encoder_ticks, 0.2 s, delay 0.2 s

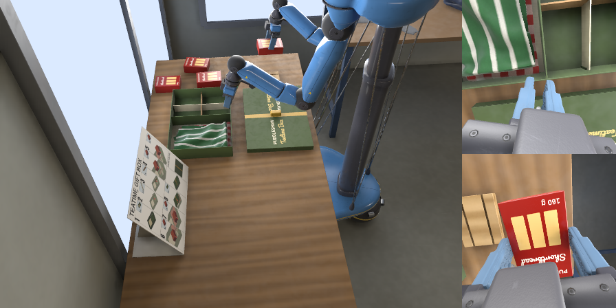R joints 17 -3 125 6 -112 -36, 415 -300 137, 19 4 -98, 36 -93 3, 82. L joints 0 8 113 0 -109 0, 504 216 142, 21 0 -98, 0 -100 0, 16. Torso joints 740. Base. Camera 71 1575 1397, 20 -63 -75, -97 -26 -4
2247,2015,3469,2112,772,1638,82,2048,2136,3335,2047,812,2045,16,740,0,0,2048

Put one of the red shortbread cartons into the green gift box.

2248,2014,3470,2112,772,1637,72,2047,2135,3337,2046,811,2045,16,740,-2,-6,2079
